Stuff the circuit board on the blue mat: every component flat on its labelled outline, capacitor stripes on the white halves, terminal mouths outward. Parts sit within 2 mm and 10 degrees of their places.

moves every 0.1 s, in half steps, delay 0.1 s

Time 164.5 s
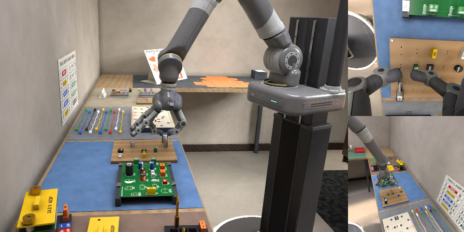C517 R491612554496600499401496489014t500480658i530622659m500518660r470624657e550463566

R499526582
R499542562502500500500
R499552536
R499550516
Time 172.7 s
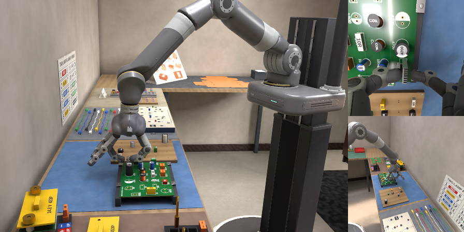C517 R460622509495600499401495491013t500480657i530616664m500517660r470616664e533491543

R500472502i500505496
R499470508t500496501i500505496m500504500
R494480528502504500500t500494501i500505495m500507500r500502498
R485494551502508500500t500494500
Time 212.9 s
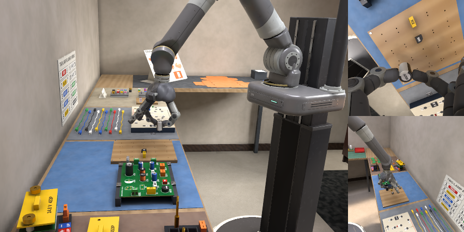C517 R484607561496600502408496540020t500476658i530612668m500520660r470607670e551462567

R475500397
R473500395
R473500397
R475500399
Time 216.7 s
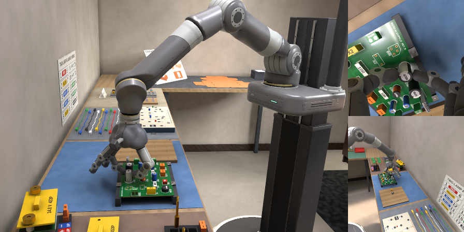C517 R464623486497600502408497539024t500474658i530612667m500522660r470606671e538500527

Ri500505496m500502500r500507495
R500498498t500501500i500510492r500513491
R500490500t500501500r500515489
R500482500i500509493r500512491
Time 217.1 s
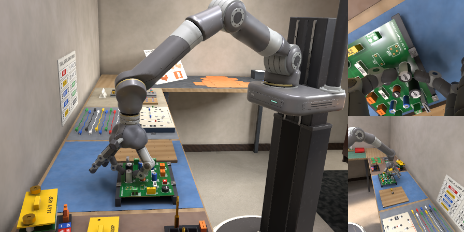C517 R464623486497600502408497539029t500472658i530615665m500525660r470611667e538500527

R500468502i500506495r500507494
R501458508t500504500i500504496m500496500r500504496
R502466528500494500500t500501500i500501499m500497499r500501499
R503484553500488500500t500502499i500497503m500496498r500495504
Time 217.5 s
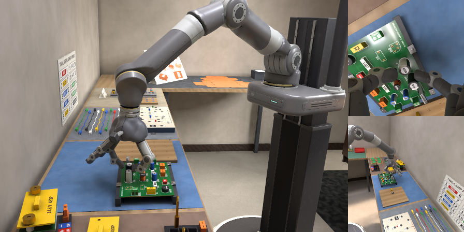C517 R464617487497600501408496539027t500474658i530624658m500524660r470623658e540496528

R505494579500484500500t500499500i500501499m500499500r500501499
R507498597500480500500t500501499i500498502m500497499r500498502e493454558
R509498603500478500500t500502500i500502498m500499501r500504497e490456563
R509500605500478498500t500501500i500501499m500499500r500501499
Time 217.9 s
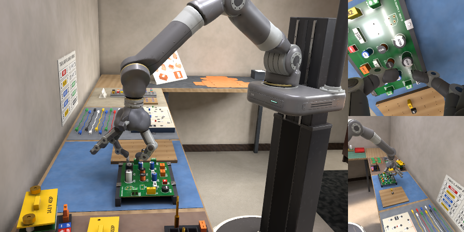C517 R466615503496600501404496527023t500475657i530623658m500521659r470622659e539486538

R509500603500480498500t500502499i500497502m500497499r500495504
R507500605500480500500t500501500i500502498m500499500r500500499
R507500603500478500500t500502499i500501499m500497499r500497502
R509500605502478498500t500500501i500506495m500500501r500504497
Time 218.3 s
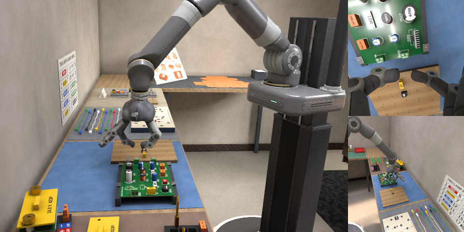C517 R468615526496600500401496511019t500477657i530618662m500519659r470620660e538478552

R509506601502480498500t500501501m500502501
R508514595500482500500m500502501
R505534577500484500500i500503497
R503552553500488498500
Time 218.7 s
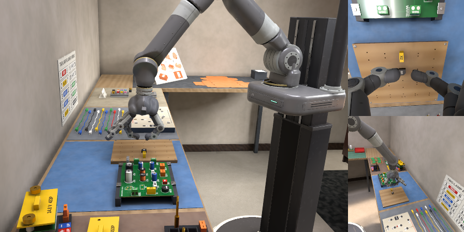C517 R470616549496600500400496494019t500477658i530623658m500520660r470625657e537474565

R502560526
R501556508i500503497
R500538500
R500520500
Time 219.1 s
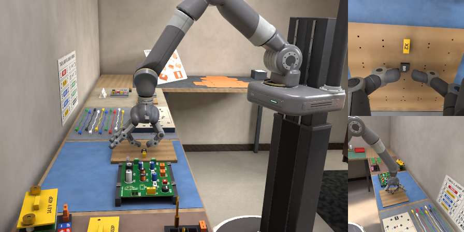C517 R470628556497600499401497489019t500478658i530622659m500520660r470625657e531480569

R500506500
hold
hold
Rt500505500i500502498m500495500
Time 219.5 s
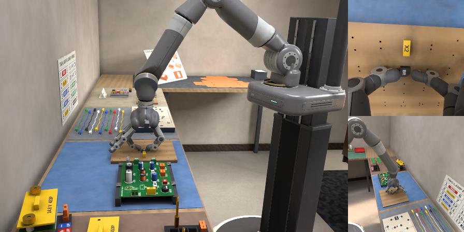C517 R470631556497600499401497489019t500478658i530622659m500520660r470625657e530482569

hold
Rt500505500
Rt500499500i500503497m500495500
Rt500501499i500502498m500497499r500499501
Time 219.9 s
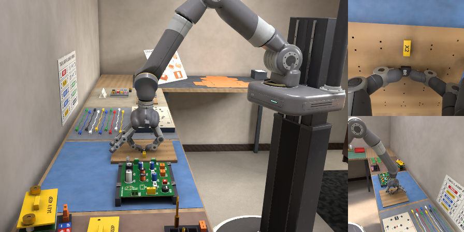C517 R470631556497600499401497489012t500480659i530621660m500516661r470625657e530482568

Rt500501498i500499500m500497498r500496503
R500498500t500503498i500498501m500497498r500495504
R500492500i500498501r500495504
R500474500i500501499r500493506
R502454500i500503498r500492506
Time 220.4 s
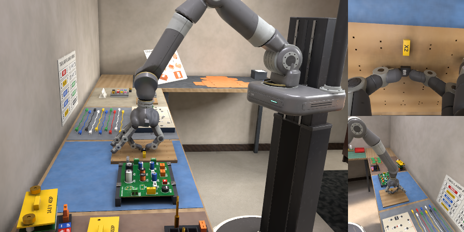C517 R470629556497600499401497489012t500480658i530614666m500516660r470619662e530482569

R501438492r500495503
R500432478r500499500
R498438456r500498501
R496452431
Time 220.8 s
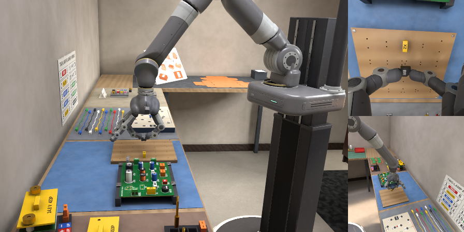C517 R470616553496600499401496489012t500480658i530616664m500516660r470613666e536474568

R494468413
R494486405
R495498401
R495500399
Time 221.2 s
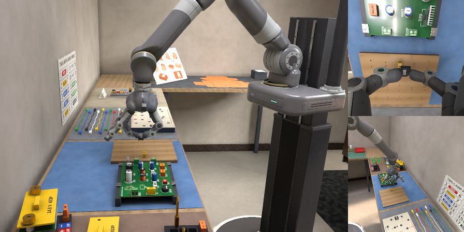C517 R469610533497600500401497489012t500480658i530617664m500516660r470611667e540473560

R495500399
R497500399
R495500399
R495500401500498502500
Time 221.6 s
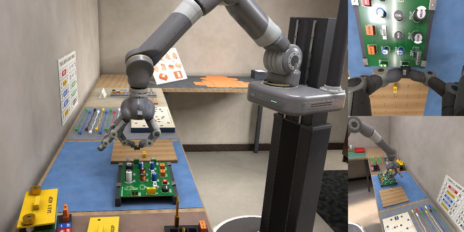C517 R468610511497600500401497489012t500480658i530617664m500516660r470611667e539479548

R495500401
R495500401
R494510405
R495524415
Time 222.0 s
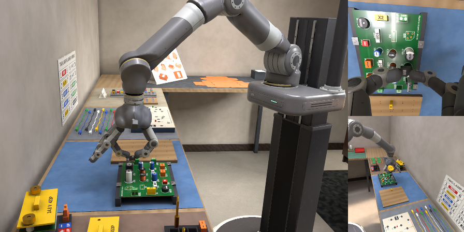C517 R466611486497600500401497488012t500480658i530617664m500516660r470611667e539491534

R498536436
R498544460
R498540482
R499526494
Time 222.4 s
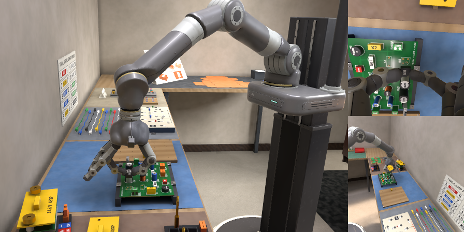C517 R466620476497600500401497488012t500480658i530617664m500516660r470611667e537502527

R500512500
hold
hold
hold
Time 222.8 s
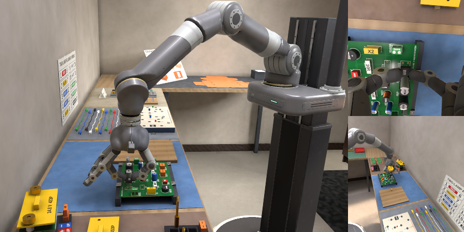C517 R466621475496600500401496488012t500480658i530617664m500516660r470611667e536503527

R500504500
R500510500
R500514500
R500512500
R500510500
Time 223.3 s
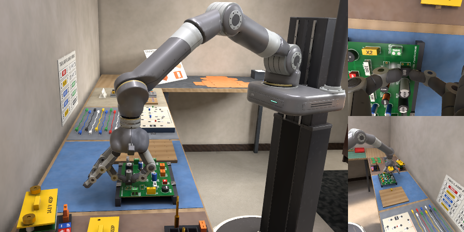C517 R466623475496600500401496488012t500480658i530617664m500516660r470611667e536504527

R500508500
R500506500
R500504500
hold
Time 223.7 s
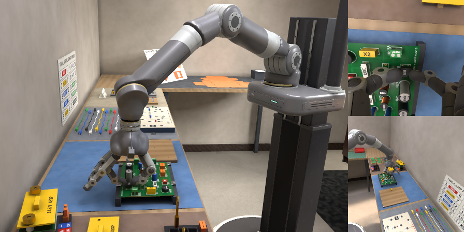C517 R466625475496600500401496488012t500480658i530617664m500516660r470611667e536505527

R500502500
hold
hold
R500502502
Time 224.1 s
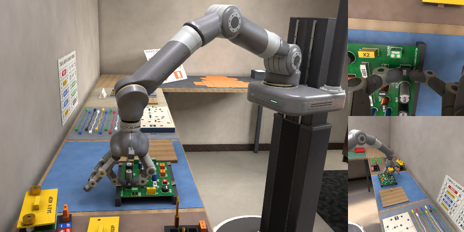C517 R466626475496600500401496488012t500480658i530617664m500516660r470611667e536506527

R500506502t500502499
Rt500501500m500499500
R500502500t500499500m500501500
Rt500498500m500502500
Rt500496500m500504500
Rt500497500i500502498m500504500r500503498
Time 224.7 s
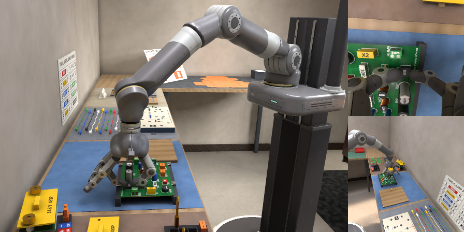C517 R466626475496600500401496488013t500480658i530617664m500517660r470611667e535506527

Rt500499500i500505496r500508494
Ri500506495r500511492
R500498500i500505496r500510493
R500492500i500505495r500506495
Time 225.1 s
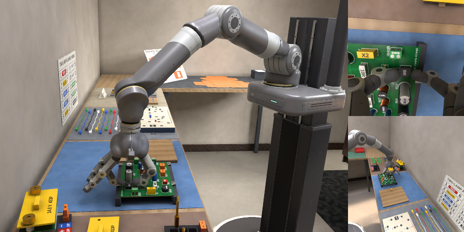C517 R466627475496600500401496488019t500477658i530619662m500520660r470618663e535506527

R500482500r500503497
R502464502i500504497r500503498
R501452508m500499500r500504497
R502456526t500502499i500503497m500497499r500502498
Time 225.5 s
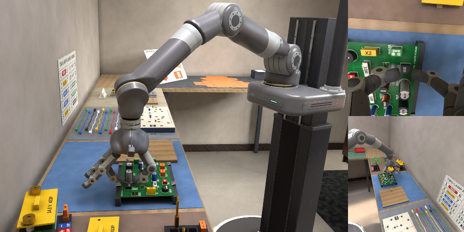C517 R466622476496600500401496488019t500478658i530620661m500520660r470621660e536503527

R504470549t500503500i500502498m500497500r500501499
R506484571t500502499i500499501m500497499r500498501
R506494589t500502500i500501499m500499500r500501499
R507500599500502498500t500501499i500498501m500497499r500499501
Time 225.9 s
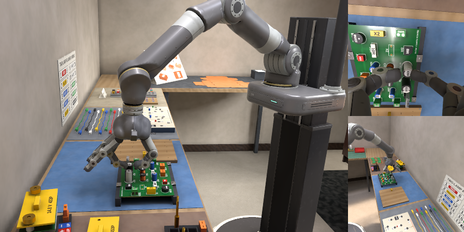C517 R467615486496600500401496488015t500480658i530624657m500518660r470623658e538493533

R509500603t500499500i500501499m500500501r500502499
R509500603t500501500
R509498601t500500501r500501499
R509500601m500501500
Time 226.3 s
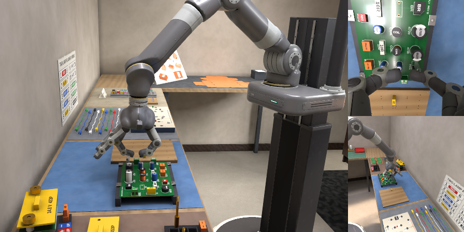C517 R469615508496600499401496489013t500480657i530624657m500517660r470625657e538483545

R507502601502500498500
R507504599
R508512595500500498500
R507530577
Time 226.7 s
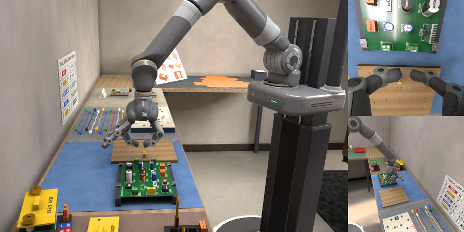C517 R470616531497600500401497489014t500480658i530625657m500518660r470625657e538477556

R503546554
R502556528
R501554510
R500538502
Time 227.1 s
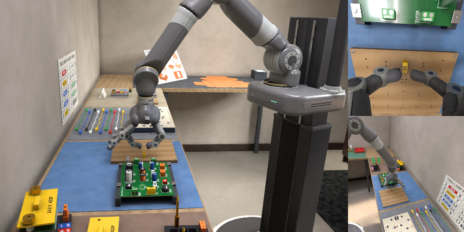C517 R472625544498600499401498489014t500480658i530625657m500518660r470625657e533479562

R500518500
R500506500
hold
hold
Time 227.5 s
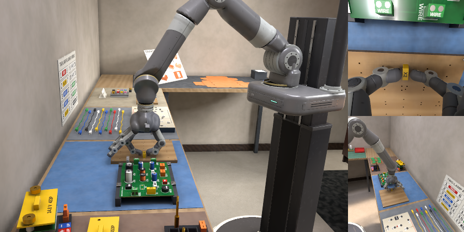C517 R472631544498600500401498489014t500480658i530625657m500518660r470625657e531483561

hold
Rt500505500m500495500
hold
Rt500505500m500495500
Rt500500499m500499499
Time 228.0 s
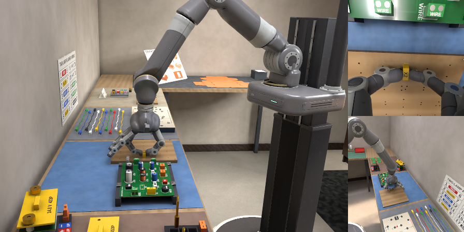C517 R472630544498600500401498489008t500483658i530625657m500515661r470625657e531483561

Rt500500499i500496504m500497498r500496503
Ri500493506r500493506
Rt500502499i500493506m500496498r500493506
R500494500i500495504r500493505
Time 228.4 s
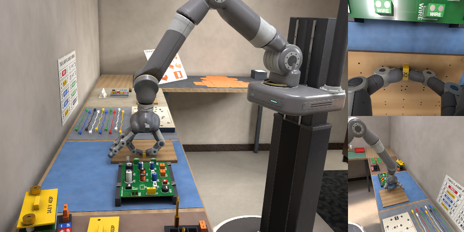C517 R472630544498600500401498489008t500483658i530620661m500514660r470620661e531483561

R500484500i500495504m500497499r500493505
R500462500i500495504r500494504
R502444496e523468512
R501436484
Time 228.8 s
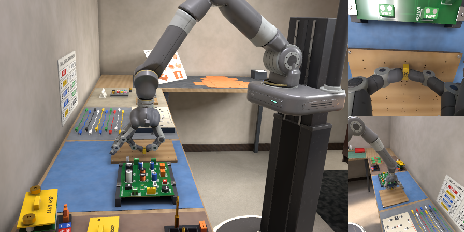C517 R471624544497600500401497489007t500483658i530615665m500514660r470612666e533480561

R503440468
R505458438
R505478416
R504492404
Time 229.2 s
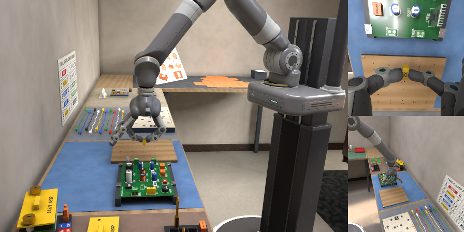C517 R472613534497600499401497489007t500483658i530613666m500514660r470612667e539474560

R507498400
R509500398
R507500398500502500500
R507500400
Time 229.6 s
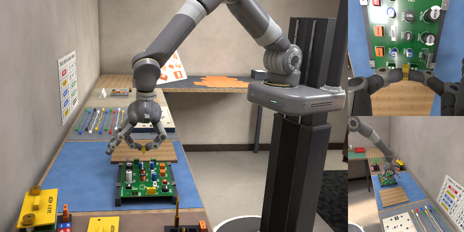C517 R474613511498600500401498489007t500483658i530613666m500514660r470612667e541478548

R507500400
R507504400
R506512404
R505526420
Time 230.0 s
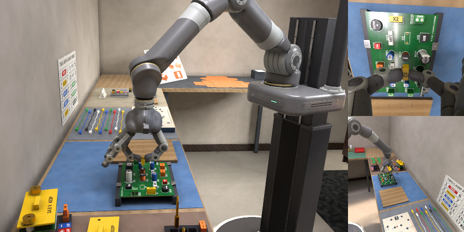C517 R475613489498600500401498490007t500483658i530613666m500514660r470612667e542485537

R505538440
R503532468
R499520488
hold
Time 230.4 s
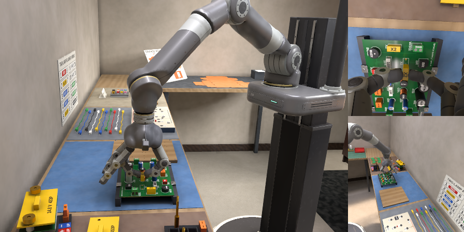C517 R476620478498600501401498490007t500483658i530613666m500514660r470611667e541494528

R502502500
hold
R500500500
hold
R500506500
